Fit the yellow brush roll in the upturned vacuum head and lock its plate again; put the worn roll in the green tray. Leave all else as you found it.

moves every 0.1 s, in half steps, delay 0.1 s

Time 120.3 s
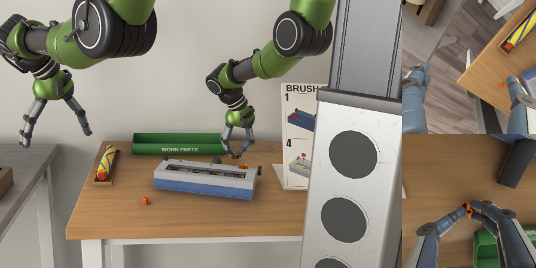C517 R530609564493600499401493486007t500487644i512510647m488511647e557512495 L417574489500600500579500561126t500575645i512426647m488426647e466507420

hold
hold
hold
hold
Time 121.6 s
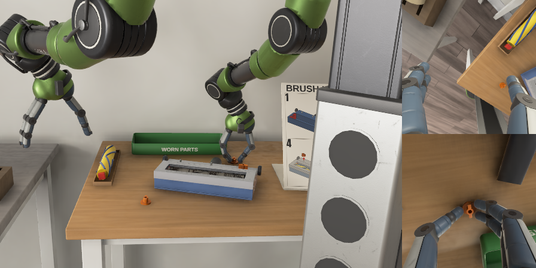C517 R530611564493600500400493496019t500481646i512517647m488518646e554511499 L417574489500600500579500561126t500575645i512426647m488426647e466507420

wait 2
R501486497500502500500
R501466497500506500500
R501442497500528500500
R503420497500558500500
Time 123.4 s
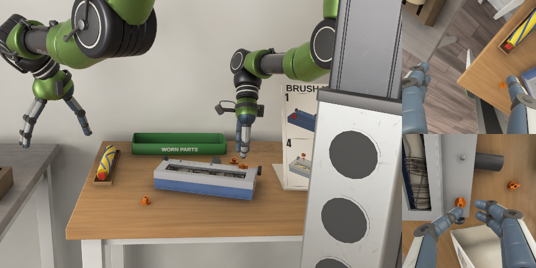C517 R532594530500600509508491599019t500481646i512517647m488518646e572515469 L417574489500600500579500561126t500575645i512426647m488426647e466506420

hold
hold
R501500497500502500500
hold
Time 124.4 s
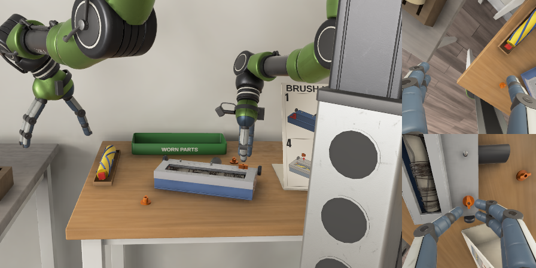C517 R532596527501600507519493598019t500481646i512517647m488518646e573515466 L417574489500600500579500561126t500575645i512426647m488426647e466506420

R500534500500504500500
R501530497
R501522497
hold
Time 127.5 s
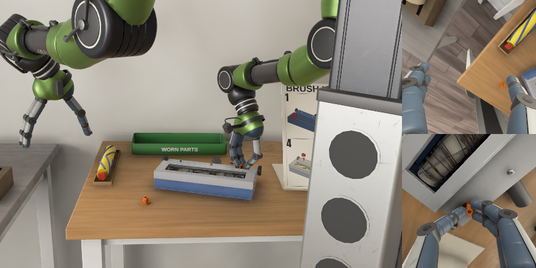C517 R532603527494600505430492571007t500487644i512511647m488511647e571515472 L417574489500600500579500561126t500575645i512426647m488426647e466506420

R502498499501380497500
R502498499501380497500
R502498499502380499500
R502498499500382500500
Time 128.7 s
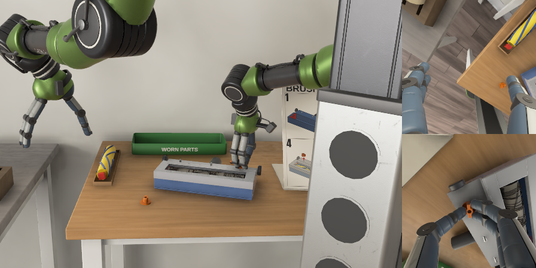C517 R532602528497600493454492411007t500487644i512511647m488511647e583513460 L417574489500600500579500561126t500575645i512426647m488426647e466506420

R502494499503400501500
R502490499503418501500
R500484500503442501500
R501476497503462501500
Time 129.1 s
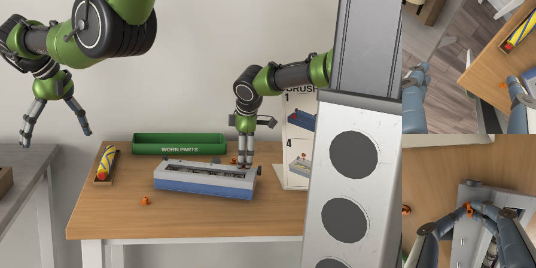C517 R532602528501600493508493401007t500487644i512511647m488511647e586511455 L417574489500600500579500561126t500575645i512426647m488426647e466506420

R502466493501488502500
R503460478500512500500
R505468443498544501500
R509480407498572501500
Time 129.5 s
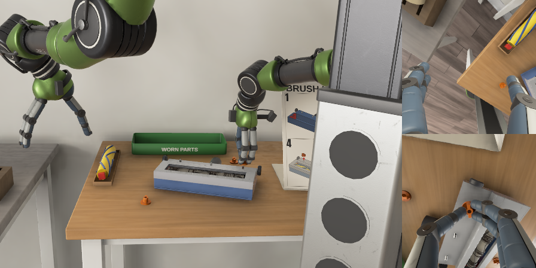C517 R532598527501600493521493403007t500487644i512511647m488511647e588510452 L417574489500600500579500561126t500575645i512426647m488426647e466506420

R513492374498594501500
R515496359500608500500
R515498352500616500500
R517498350502620499500
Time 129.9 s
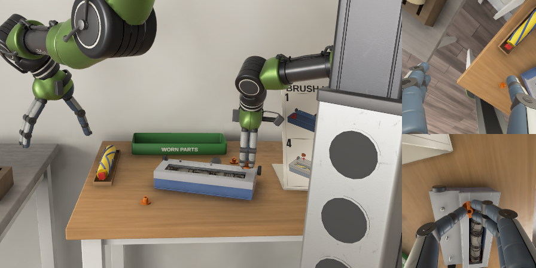C517 R533595510498600492480492402007t500487644i512511647m488511647e600508456 L417574489500600500579500561126t500575645i512426647m488426647e466506420

R517502350499620498500
R517506356499618496500
R516524384496610495500
R515544416496598495500
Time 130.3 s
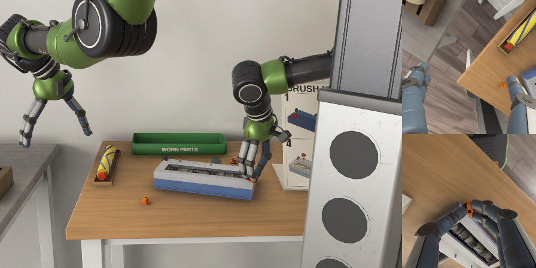C517 R534596488492600496427492432007t500488644i512511647m488511647e606508472 L417574489500600500579500561126t500575645i512426647m488426647e465506420

R510566450496586495500
R505576473497576497500
R502572487497562499500
R502558493497550499500
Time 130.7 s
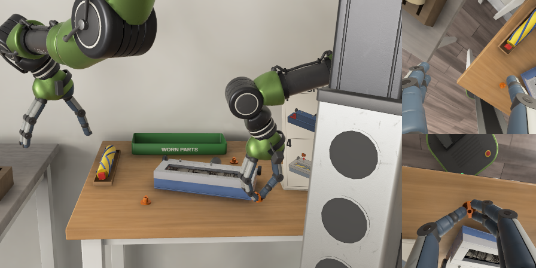C517 R536604478493600499404493475007t500488644i512511647m488511647e601510475 L417574489500600500579500561126t500575645i512426647m488426647e466506420

R501538497498532501500
hold
hold
hold
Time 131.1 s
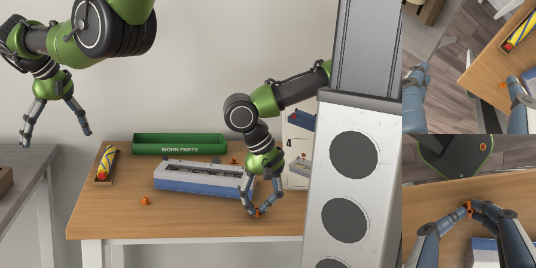C517 R535611477493600500400493496007t500488644i512511647m488511647e597511473 L417574489500600500579500561126t500575645i512426647m488426647e466506420

hold
Rt500517491i500484492 Lt500496500i500504500m500504500
Rt500512494i500489494m500489494 Lt500488500i500512500m500512500
Rt500502499i500498498m500498498 Lt500488500i500512500m500512500
Rt500495502i500505500m500505500 Lt500489500i500511500m500511500
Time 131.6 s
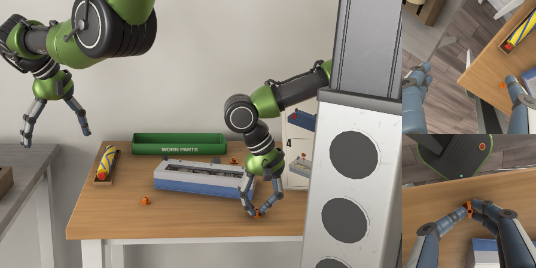C517 R536611477493600500400493497007t500488644i512512647m488511647e597511473 L417574489500600500579500561122t500570646i512431647m488431647e466506420

Rt500494502i500506500m500506500 Lt500497500i500499500m500499500
Rt500493502m500506501 Lt500492501i500506501m500506501
Rt500497500m500503500 Lt500498500i500503500m500503500
Ri500501500 Lt500497499
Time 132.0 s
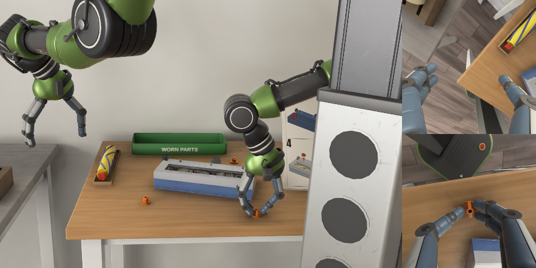C517 R536611477493600500400493497017t500482646i512517647m488516647e597511473 L417574489500600500579500561104t500560646i512439647m488439647e466506420

Lt500499499i500502499m500502499
Lt500493500i500505500m500505500
Lt500479500i500516500m500516500
Lt500501500i500501500m500501500
L506498498
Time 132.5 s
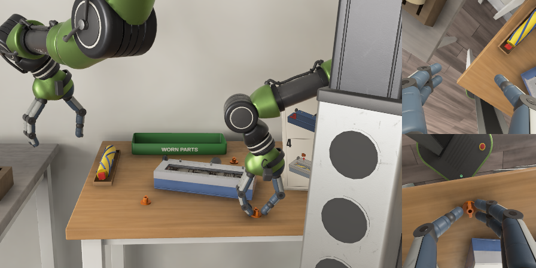C517 R536611477493600500400493497019t500481645i512518647m488517646e597511473 L417574489500600500579500561084t500549646i512449647m488449647e466506420

R501498497 L522500503500498500500
R501494497 L547502507500496500500
R501476497 L581506514500492500500t500501500i500498500m500498500
R503450501 L611508520500490500500
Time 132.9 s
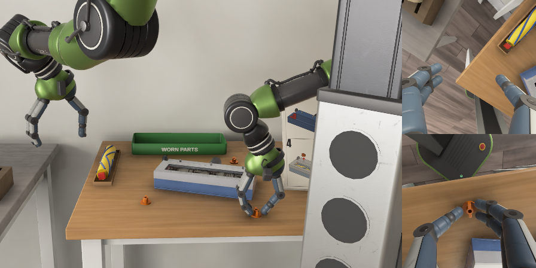C517 R535611477493600500400493497019t500481645i512518647m488517646e597511473 L419574490501600500579500562093t500556646i512446647m488446647e467507419

R505416509501502502500 L640510524500488500500
R510388522499504504500 L659512528500486500500
R516374552501506510500 L670514531500486500500
R526370584505508515500 L673514532502484499500
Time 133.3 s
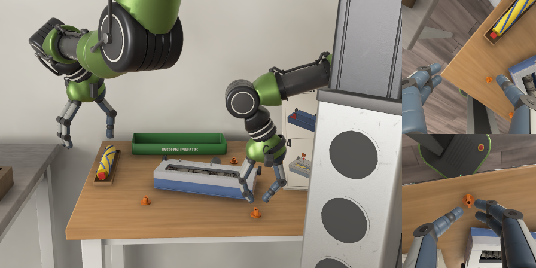C517 R536601478492600500400492497019t500481645i512518647m488517646e602509472 L438575493500600500575500566094t500556646i512445647m488445647e478511414

R533376611507504514500 L675514531502484499500
R537380627510494509500 L674514529502484499500
R538384635511478500500 L674514529502484499500
R539384639508466493500 L672514530502484499500
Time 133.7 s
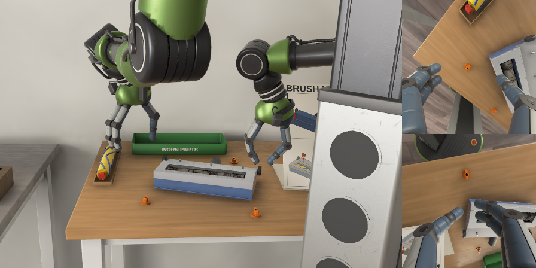C517 R540582493484599502401484499019t500481645i512518647m488517646e608505457 L464578498500600499569501572094t500556646i512445647m488445647e488514407

R545384639504456486500 L675514531502484499500
R552384639498452482500 L673514532502486499500
R562382633497450484500m500499500 L675514531502486499500
R569380628498448488500 L675514531502486499500
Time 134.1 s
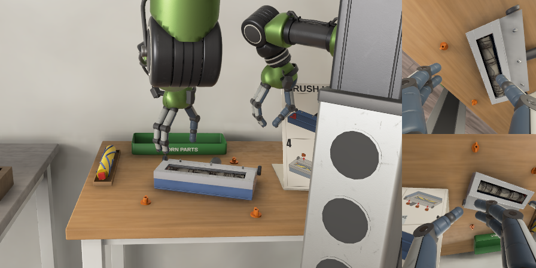C517 R545565513487599500403488479019t500481645i512518647m488518646e595507447 L491580503499600499563501578094t500556646i512445647m488445647e493514405

R575378622502450493500 L675514531502484499500
R580378616502454495500 L675514531501484497500
R578384606503460497500 L663512529501486497500
R571394593503468497500 L645510525501488497500
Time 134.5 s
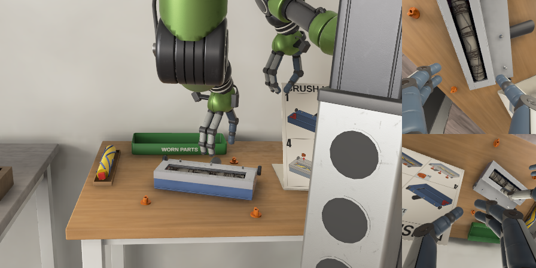C517 R556547532491600496411491455019t500481645i512518647m488517646e580511451 L517582508499600499556501583094t500556646i512445647m488445647e497514409

R558414575503474497500 L616508520502490499500
R543434555503482497500 L586506514502492499500
R527458533 L553504507
hold
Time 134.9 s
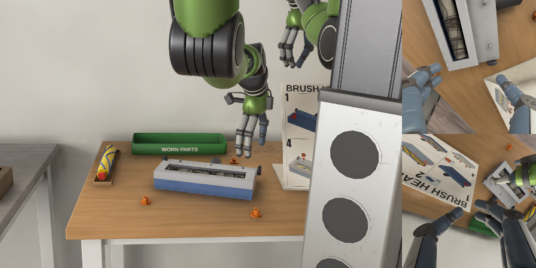C517 R565533545493600496419492442019t500481645i512518647m488517646e571514462 L537584511499600500551501586094t500556646i512445647m488445647e502512415

hold
L503498497
R501498497
hold
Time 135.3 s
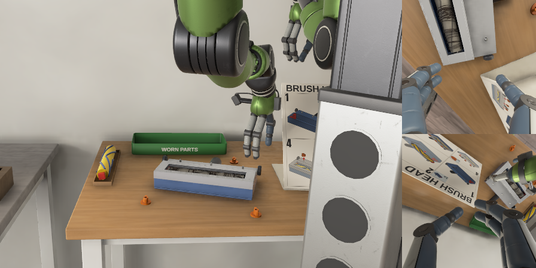C517 R567530547494600496420492440019t500481645i512518647m488517646e571515465 L540584512500600500551500586094t500556646i512445647m488445647e503512416

B500500501
B502500510
B507499526
B511499544
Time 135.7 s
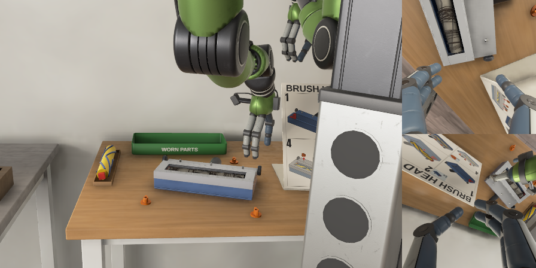C517 R565530548494600496421492439019t500481645i512518647m488517646e570515465 L539584512500600500549500587094t500556646i512445647m488445647e503512416

L496500499 B515499558
B516499565
B517499565
B514499559
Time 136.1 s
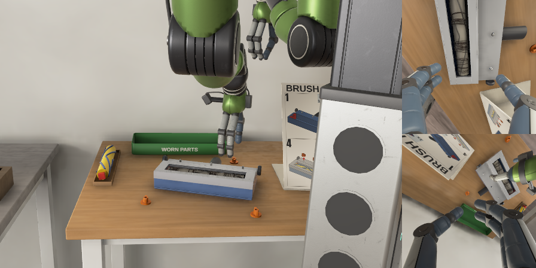C517 R539530554495600495432493427019t500481645i512518647m488517646e559515472 L519584514500600500534500594094t500556646i512445647m488445647e500512414

B511499547
B507499529
hold
hold
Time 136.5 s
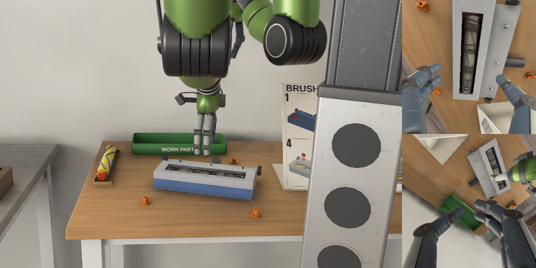C517 R521530555495600494441493420019t500481645i512518647m488517646e549515476 L505584513500600500523500597094t500556646i512445647m488445647e498512411

hold
hold
hold
hold
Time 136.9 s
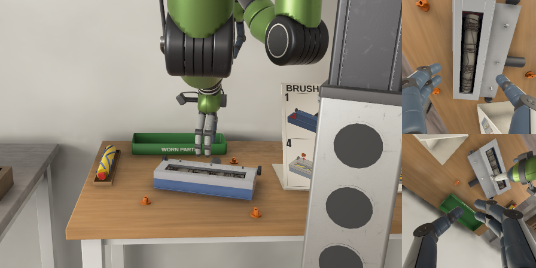C517 R522530555495600494441493420019t500481645i512518647m488517646e549515477 L506584513500600500523500597094t500556646i512445647m488445647e498512411

hold
hold
hold
hold
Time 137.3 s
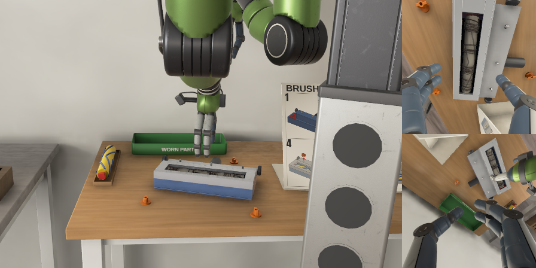C517 R521530555495600494441493420019t500481645i512518647m488517646e549515477 L506584513500600500523500597094t500556646i512445647m488445647e498512411

R501506497e500508500 L501506497e500508500
R501522497e500524500 L499522498e500524500
R501540496e500542500 L499540498e500542500
R501550496e500552500 L499550498e500552500
